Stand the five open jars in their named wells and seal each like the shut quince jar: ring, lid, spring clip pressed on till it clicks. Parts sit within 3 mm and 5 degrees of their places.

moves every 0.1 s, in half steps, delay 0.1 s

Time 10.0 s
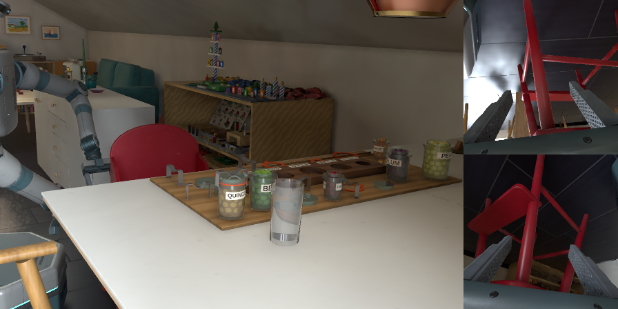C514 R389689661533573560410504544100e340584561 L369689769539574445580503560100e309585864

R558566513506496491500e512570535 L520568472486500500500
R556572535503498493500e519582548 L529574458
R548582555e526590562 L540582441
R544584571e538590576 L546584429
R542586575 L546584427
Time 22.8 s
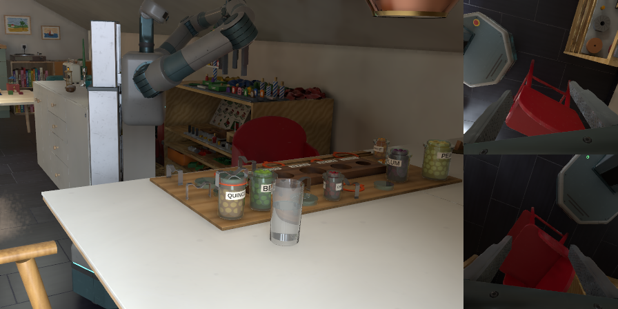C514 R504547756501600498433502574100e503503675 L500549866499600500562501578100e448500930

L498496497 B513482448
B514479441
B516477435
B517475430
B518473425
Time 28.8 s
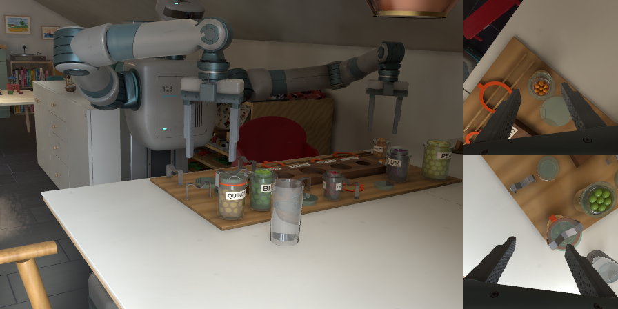C514 R491573518500600501597500476087e410517544 L632584669500600500599500483071e604542746

hold
R498498501
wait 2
L497496499
R498496501
L497496499
L497496499
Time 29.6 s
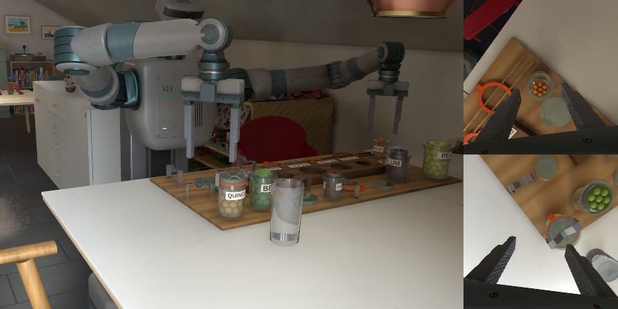C514 R491573518500600500597500476087e410517544 L632584669500600500599500483071e604542746

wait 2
L496516498
L494536499
L494550499
L497548499
L497540499
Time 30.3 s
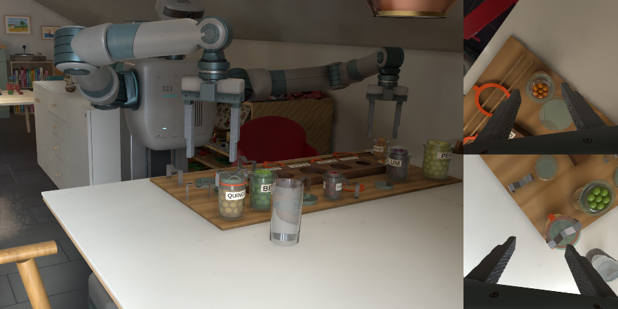C514 R491573518500600500597500476087e410517544 L631592669500600500599500483071e603544747

L498530501
L498518501
hold
hold
hold
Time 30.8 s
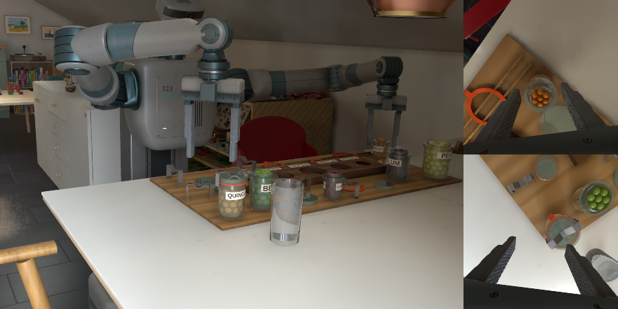C514 R491573518500600500597500476087e410517544 L631596669500600500599500483071e603545748

L497496499500500500460
L497496499500500500460
L497498499500500500460
L497498502500500500490
L496494501500500500490
L496478501500498500490
L492460496
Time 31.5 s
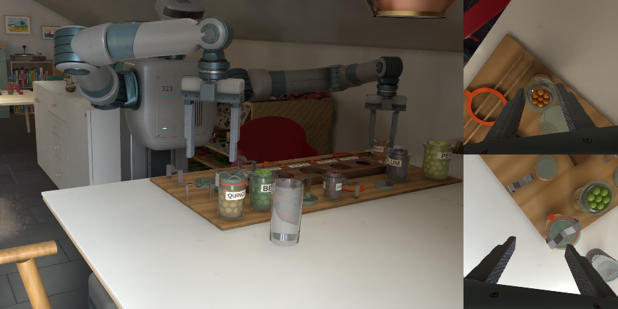C514 R491573518500600500597500476087e410517544 L631596669500600500599500483055e603545747

L479452483500492500500
L458456468500486500500
L435464448500478500500e510462462
L416468431500472500500
L405470422500468500500
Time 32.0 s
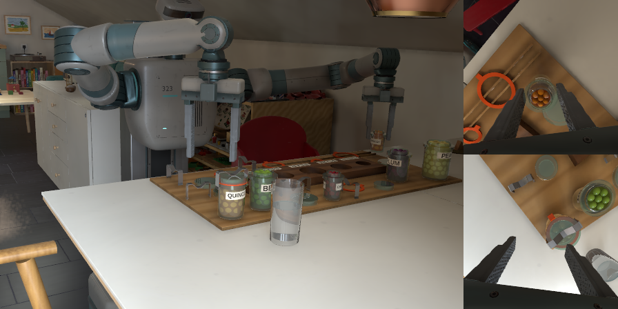C514 R491573518500600500597500476087e410517544 L623588662500600500600500493055e605539742

L400474418500466500500
L397484418498464501500e510448427
L396492416498464501500e508444419
L396496416498464501500
L395496415498464501500
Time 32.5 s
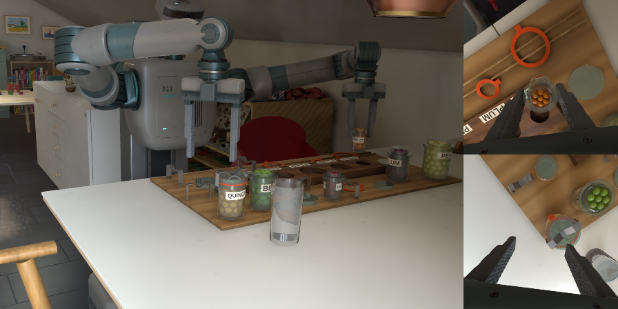C514 R491573518500600500597500476087e410517544 L600584642501600500597499522055e607528726

L395498415498464501500
L395498415498464501500e492446394
L395498415498464501500e487446390
L395496415498464501500e481448384
L395496415498464501500e475450383
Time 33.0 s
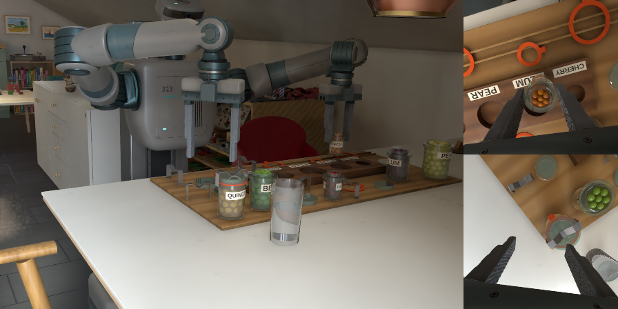C514 R491573518500600500597500476087e410517544 L580584625501600500589499546055e605516703

L395498415499464503500e469454381
L395498415498464501500e462458378
L395498415498464501500e455462378
L396498414498464501500e449464380
L396498414498464501500e443468382
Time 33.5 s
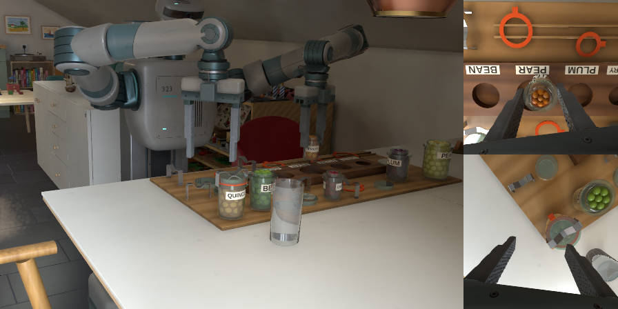C514 R491573518500600500597500476087e410517544 L555584604501600501571499571055e597506677

L396498414498464501500e435470385
L396498416498464501500e430474388
L396498416498464501500e425478391
L399496417498464501500e421484396
L405496422498468501500e422488405
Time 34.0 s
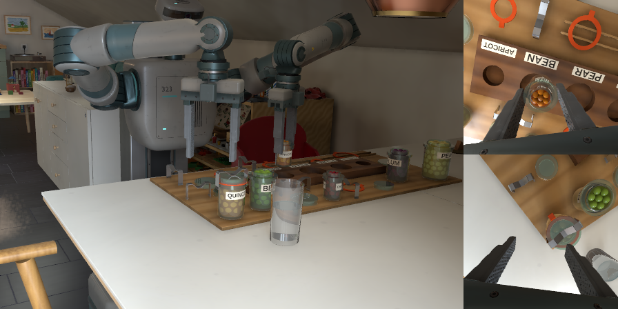C514 R491573518500600500597500476087e410517544 L534584587500600501551499586055e581499652

L415498430497470499500
L435508448497478499500
L454518466498484501500
L477516484
hold
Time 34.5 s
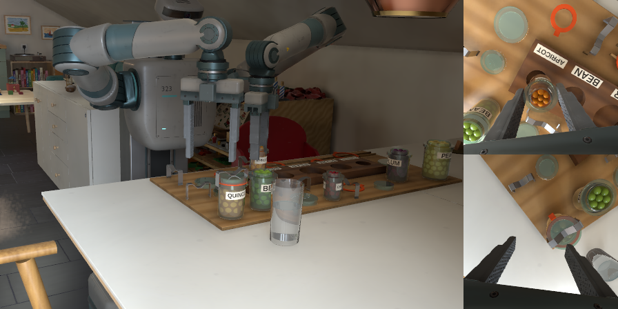C514 R490573518500600500597500476087e410517544 L519586574500600501534499594055e569499639

hold
hold
hold
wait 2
L502498503
hold
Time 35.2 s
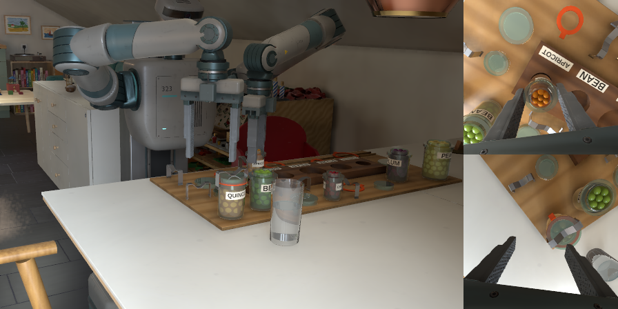C514 R491573518500600500597500476087e410517544 L519587574500600500533500594055e569499639

hold
hold
L501504502
L501510502499502498500
L501518502
L499522503
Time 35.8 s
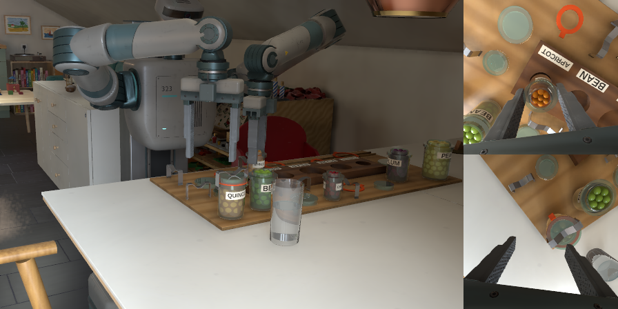C514 R491573518500600500597500476087e410517544 L519588574500600500534500594055e570500639

L499524503
L499524503
L499520503
L501516502
hold
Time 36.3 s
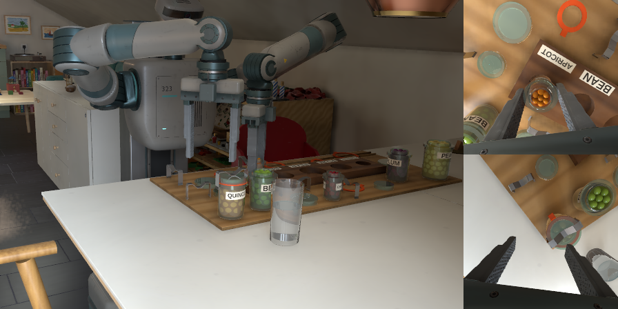C514 R491573518500600500597500476087e410517544 L519594574500600500534500594055e570502637

hold
hold
hold
L499500503500500500512
R499498503498500501500 L499496503
L501480502
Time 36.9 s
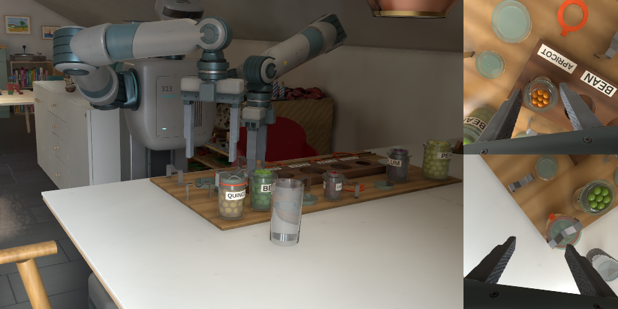C514 R490573518500600500597500476087e410517544 L519595574500600500534500594067e570503637

R502498503 L503462501500498500504e494482509
R507498507 L515448497500494500500
R518498512 L530448491500488500500
R528498520 L558462482500478500500
R540498526 L582478475500470500500
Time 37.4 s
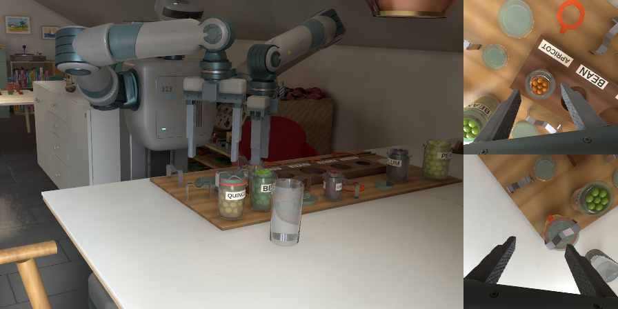C514 R493573519500600500597500476087e413517544 L524586572500600500528500596071e571499641

R549498532 L605490466500462500500
R557498536 L619494461500456500500e524520510
R559500537 L627496458499452498500e521522505
R559498537 L627496458499452498500e516524499
R556498535 L618496460499456498500e512526492
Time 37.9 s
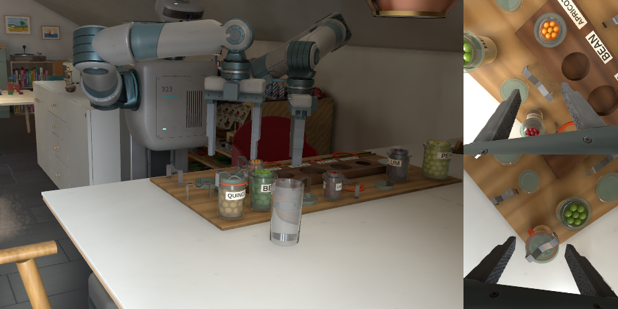C514 R505573527499600500597501476087e423516546 L549584563500600500495499600071e576503643

R548498530 L607498465499460498500e506526488
R539498524 L586498472499468498500e503522486
R528498520 L563498478499476498500
R515498511 L535496488
L515498494499494498500
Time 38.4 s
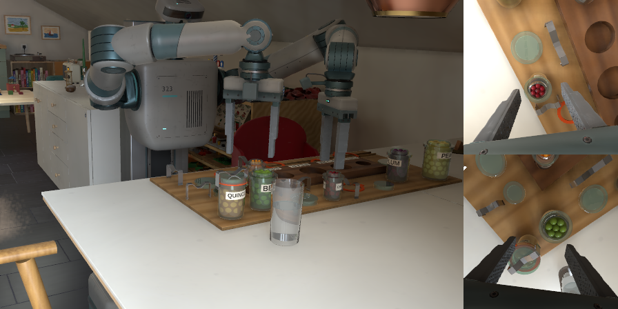C514 R514573532499600500597501477087e431516548 L568584557499600501472499596071e577507641

R499498503
hold
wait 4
L497496502
hold
hold
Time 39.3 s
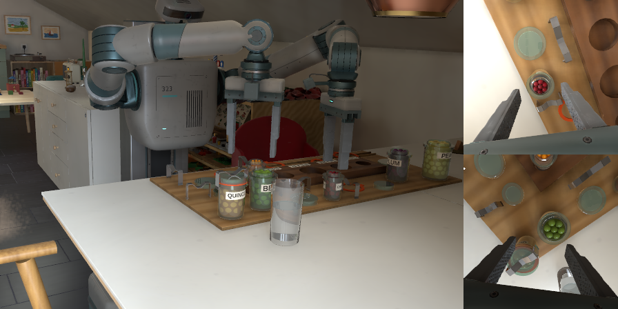C514 R514573532500600500597500476087e431516548 L568584557500600500472500596071e577507642

L498498501
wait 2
L498518501
L497538499
L498550501
L498548501
L498540501
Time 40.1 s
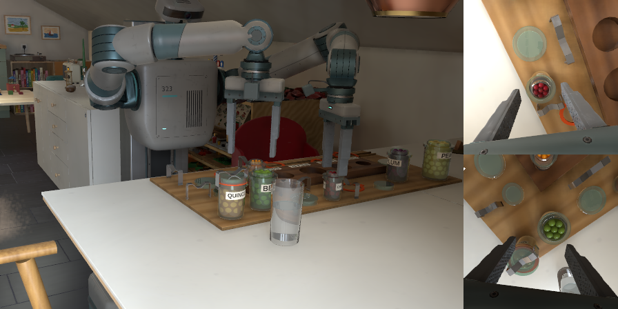C514 R514573532500600500597500476087e431516548 L568591557500600500472500596071e578511640

L498532501
L498520501
hold
hold
hold
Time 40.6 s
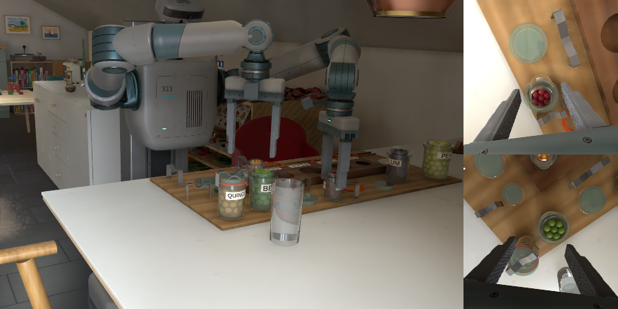C514 R514573532500600500597500476087e431516548 L568596556500600500472500596071e579513640

L498498504500500500460
L499494503500500500460
R505502504 L502476506500502500460e493488500
R510508508 L502452511500502500490
R516514513 L509430523500506500490
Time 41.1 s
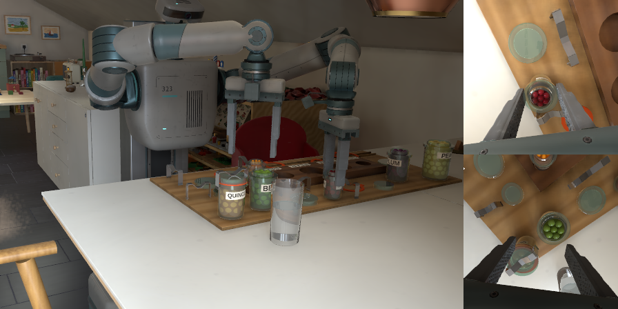C514 R515574532500600500597500477087e432516549 L568593557500600500472500596055e579510641

R520516515 L517422539500508500490
R524520517 L530438557500512500500
R524520517 L538462573500516500500
R522518514 L549486592500520500500e551492581
R518514512 L558494608500524500500e558496598
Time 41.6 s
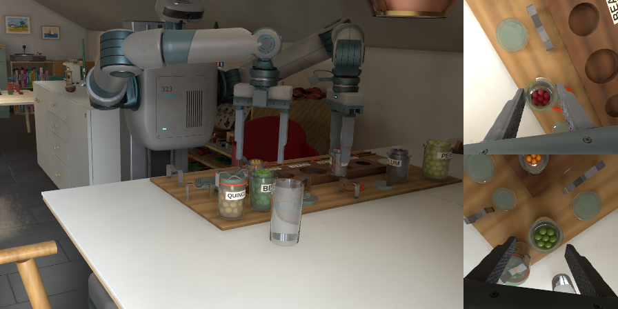C514 R520578535499600500597501476087e436518549 L575582570500600500482500598055e586505654

L563500619500526500500e561504609
L564502624502528499500e558514613
L564506624502528499500e554522613
L564508624503528501500e548526615
L564508624503528501500e544532616
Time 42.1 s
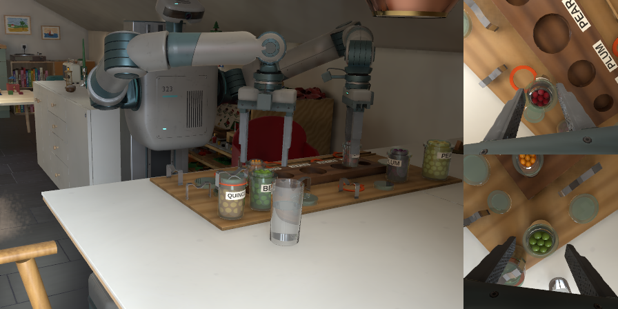C514 R521579536500600500597500476087e437519550 L589584596500600499503501600055e599507681

L564508621503528501500e536534616
L562506618502528499500
L557506611500526500500e530556606
L548508594502520499500e524558588
L536510573502516499500e517548564
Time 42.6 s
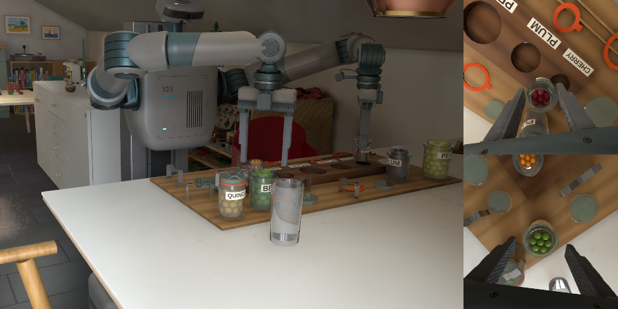C514 R521579536500600500597500476087e437519550 L603586622500600499523501597055e606517707

R498500501 L520508542e507524532
hold
hold
hold
hold
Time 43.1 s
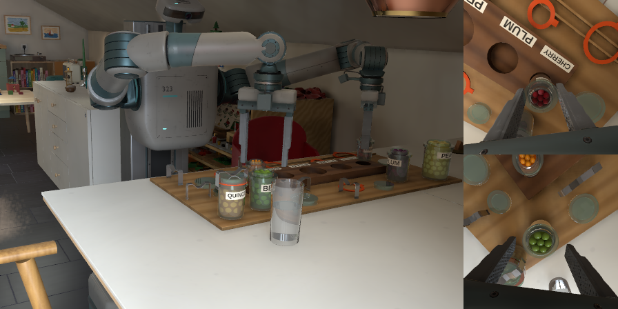C514 R521579536500600500597500476087e437519549 L606587627500600500527500596055e607520712

R497516502 L498502501500502500500
R497536502 L497508499
R496550501 L497516499
R497548499 L497522499
R498540501 L498524501
R497532502 L498522501498502501500
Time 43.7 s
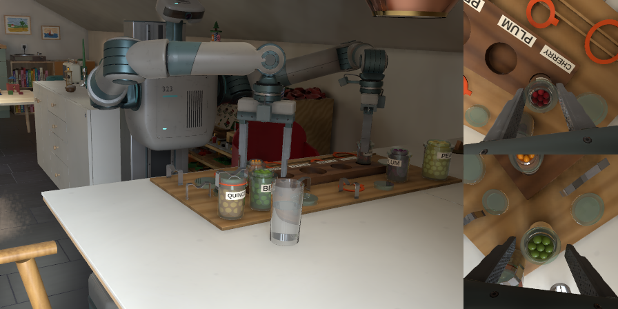C514 R521588536499600500597500476087e437524548 L606591627500600500528499596055e607522712

R497520502 L498518501
L497512499
L497506499
hold
hold
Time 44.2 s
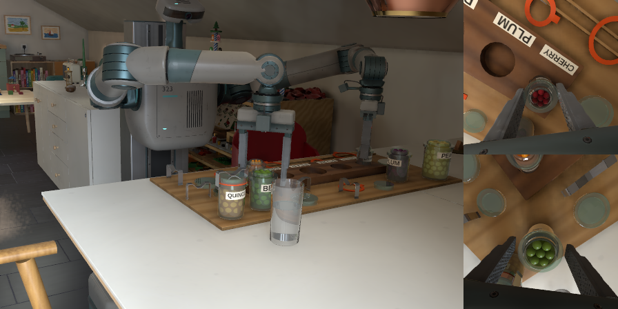C514 R521591536500600500597500476087e437525547 L606595627500600500529500596055e608524712

hold
hold
R497498499
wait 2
R497498499502500499460 L497498502500498500512
R497498499502500499460
R497498499500500500460
R497498502499500498490
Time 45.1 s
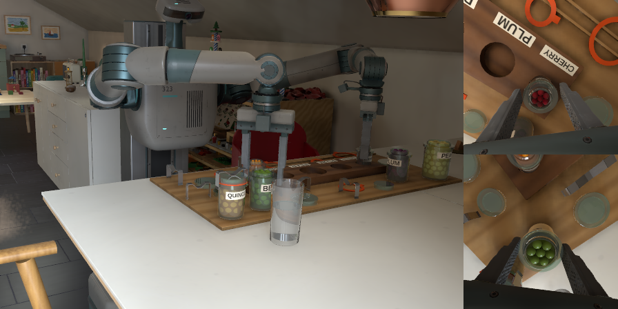C514 R521591536500600500597500477071e437526547 L606595627500600500528500596067e608524712

R497492502499500498490 L497488499
R496478505500500500490 L499468498
R494460516500502500500e503476508 L508450497500502500536
R493444532500506500500e498464511 L522438497
R489434547499510498500 L548440491
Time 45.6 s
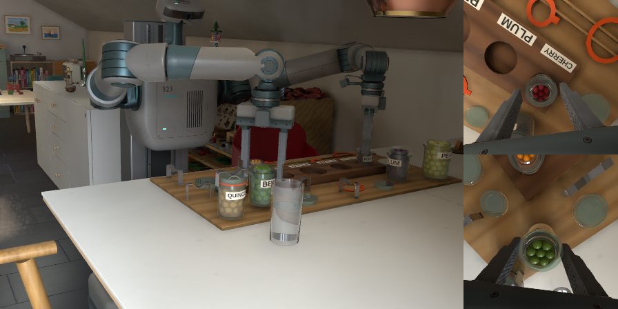C514 R520585539500600500597500474071e436522548 L608587626499600500529500596103e607522712

R486430561500512500500 L575448482500502500500e494478470
R485430569500514500500 L601458474
R482430573500514500500 L619466471501504497500
R482436576502514499500 L628472470501504497500
R481444579502516499500 L630474471501504497500
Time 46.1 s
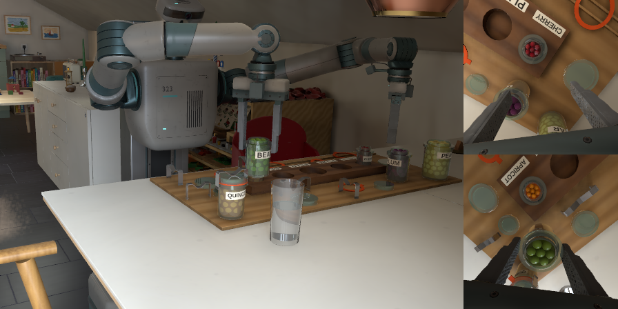C514 R518572553500600499594499465071e432511551 L630579621499600500531500595103e606518703

R481458581503516501500 L626474471499504498500
R481472579501516502500 L617478473e487500400
R484482572501514502500 L599482478499502496500e485502401
R487488558500512500500 L578484480499502496500e482506408
R490490541 L553488488e484508428
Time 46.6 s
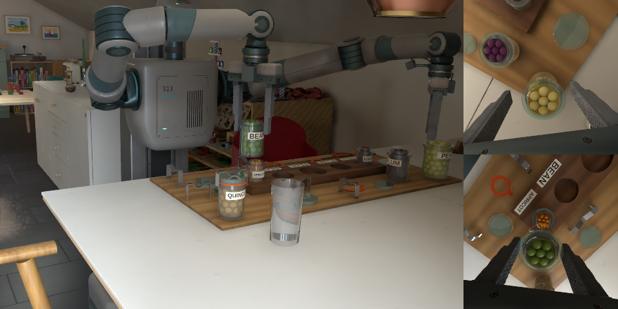C514 R514566569500600500589500455071e431505553 L654575615498600500533501594103e604519683

R492492523 Le492508457
hold
R497496502 L500498500
hold
hold
L496516501
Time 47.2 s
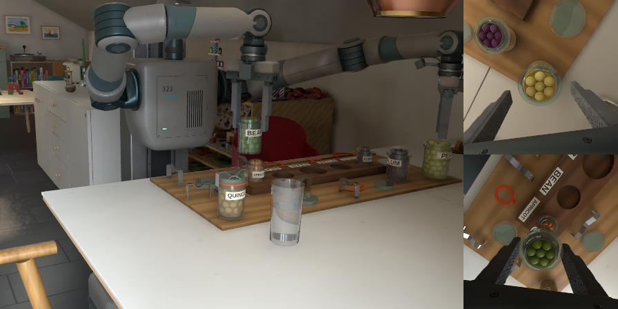C514 R514566572500600500589500454071e431504554 L658574615500600500533501594103e603519679

L494536502
L494548502502500499500
L497548502
L497540502
L497532502
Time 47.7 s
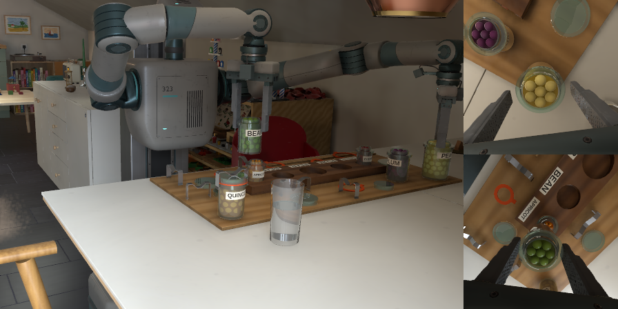C514 R514566572500600500589500454071e431504554 L658583615500600501533499594103e605523681

L496516501
L496506501
hold
hold
L497496502500500500460
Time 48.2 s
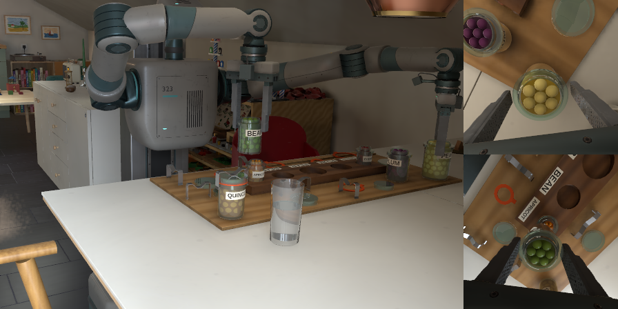C514 R514566572500600500589500454071e431504554 L658586614500600500533500594103e605524682

L497496502500500500460
L497496502500500500460
L497496502500500500490
L497494502500500500490
L493474500500500500490
L487448499e488478489
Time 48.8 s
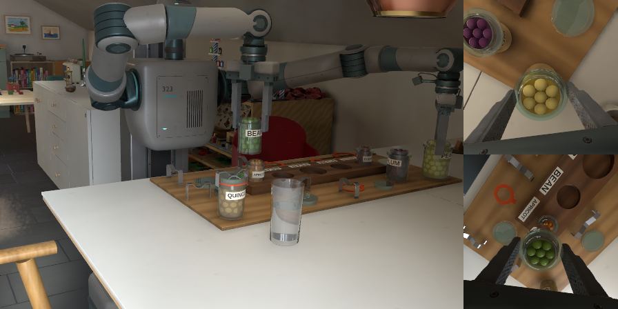C514 R514566571500600500589500454071e431504554 L658586615500600501533499594087e605524682

L473412497e482458491
L457384494e478446493
L441374492e476444497
L431380492e477446501
L416410490e483456514
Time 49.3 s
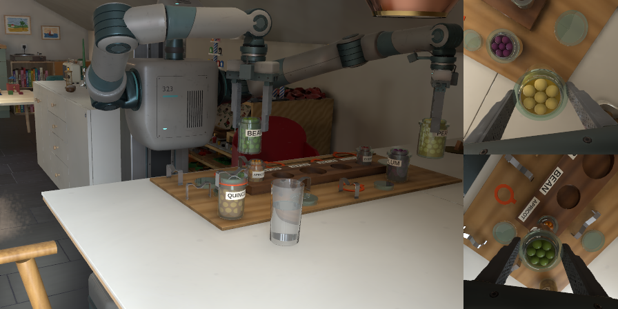C514 R514566571500600500589500454071e430504554 L649565613500600500533500594087e602513683

L400440489e490466524
L380468485e495476528
L369484483e497482527
L360492480e495484521
L357494480e494484509
